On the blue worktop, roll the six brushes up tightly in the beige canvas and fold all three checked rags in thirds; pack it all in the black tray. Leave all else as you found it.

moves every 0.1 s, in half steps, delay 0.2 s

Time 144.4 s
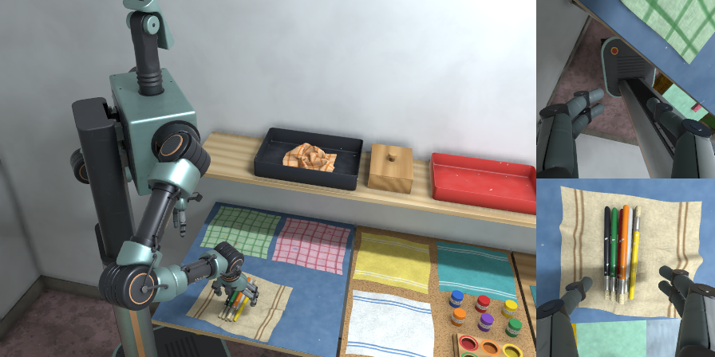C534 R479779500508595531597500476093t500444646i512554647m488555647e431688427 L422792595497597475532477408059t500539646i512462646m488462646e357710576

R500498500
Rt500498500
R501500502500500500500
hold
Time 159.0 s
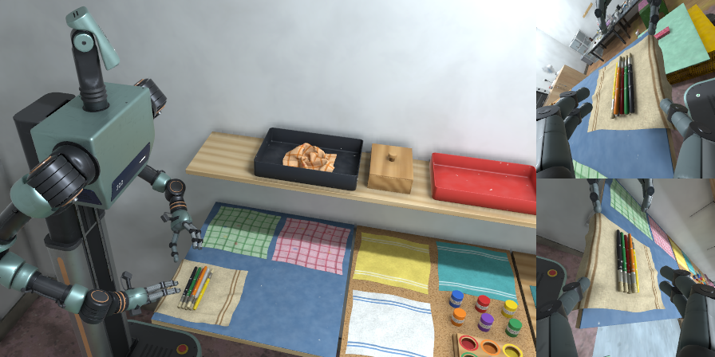C534 R421780503564544563566426484093t500443645i512553646m488555646e317712477 L432780552528544415434573516094t500557645i512445647m488447646e353712624

R473510502494494466500t500506500i500494500m500494500 L477510511490504467500t500493500i500505500m500505500
R477514504495494468500t500500501i500498500m500498500 L479514508491504468500t500496500i500505500m500504500
R481518504495494468500t500505500i500494500m500494500 L480518505490506471500t500493500i500505500m500505500
R481524504495494468500t500503500i500496500 L481524504490506471500t500498500i500505500m500505500
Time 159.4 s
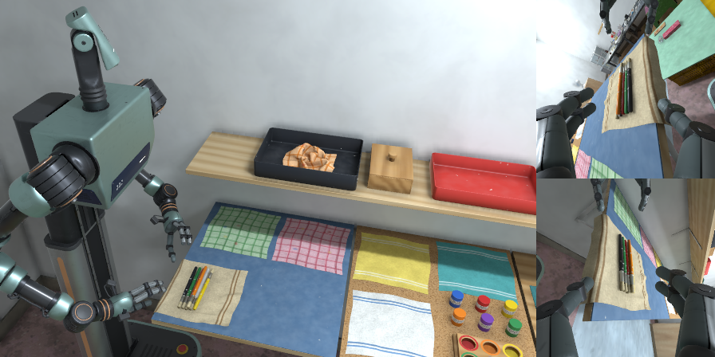C534 R414782503571529564545411489083t500448646i512548646m488548646e316711477 L427782555534529411455589511084t500552645i512450647m488452646e352711624

R483528503495496471500t500508499i500495500m500495500 L484528505492506470500t500494500i500505500m500505500
R486530504494496473500t500501500i500498500m500499500 L488530503494504473500t500498500i500505500m500505500
R490528503494496478500t500504500i500495500m500496500 L490528503494502478500t500494500i500505500m500505500
R494530501496498481500t500501500i500497500 L492528502496502481500t500497500i500505500m500504500
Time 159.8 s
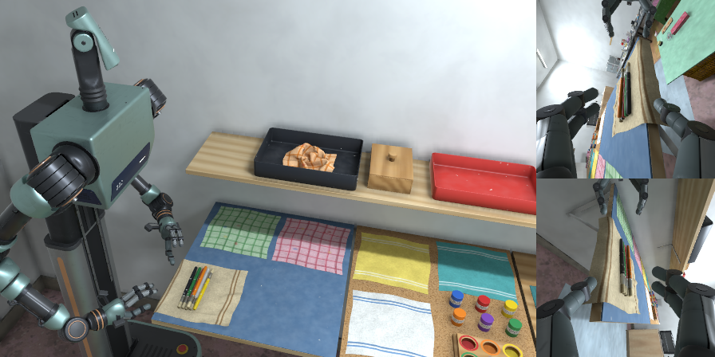C534 R410787504574514565524403494073t500453645i512543646m488544646e321717479 L422788556535515408476597506073t500547645i512456647m488457646e356716621

R496528500495500484500t500508500i500495500m500495500 L494528501495502484500t500495500i500505500m500505500
R497528502495500487500t500505500i500496500m500495500 L496528500496502486500t500495500i500505500
R498526501496500489500t500505500i500495500m500495500 L498526501497500488500t500495500i500505500m500505500
R500524500497498490500t500505500i500496500m500495500 L500524500498500489500t500495500m500503500
